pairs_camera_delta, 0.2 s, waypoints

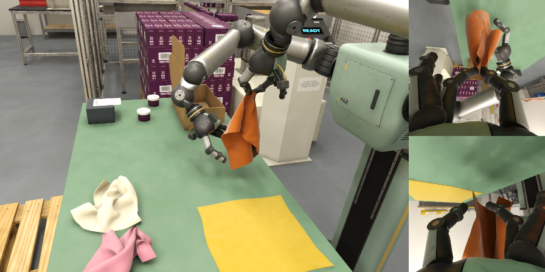R 70 57 941, 60 80 -7, 58 -38 72, 34, tips 0 -26 145, 23 102 129, 0 25 146, -23 103 129. L 136 -125 810, -16 53 83, -96 10 -25, 0, tips 0 14 144, 23 -78 145, 0 -3 145, -23 -78 145. Base. Camera 587, 4 -88 -48

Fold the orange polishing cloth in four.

R: position x=+7 y=+11 z=-2 rotation rx=+0.0 ry=+0.0 rz=+0.0 grip=+1 thumb thumb_x=+0 thumb_y=+0 thumb_z=+0 index index_x=+0 index_y=+0 index_z=+0 middle middle_x=+0 middle_y=+1 middle_z=+0 ring ring_x=+0 ring_y=-1 ring_z=+0 | L: position x=+0 y=+0 z=+0 thumb thumb_x=+0 thumb_y=-26 thumb_z=-15 index index_x=+0 index_y=+0 index_z=+0 middle middle_x=+0 middle_y=+36 middle_z=-27 ring ring_x=+0 ring_y=+0 ring_z=+0 | base forward=+0 left=+0 turn_left=+0.0
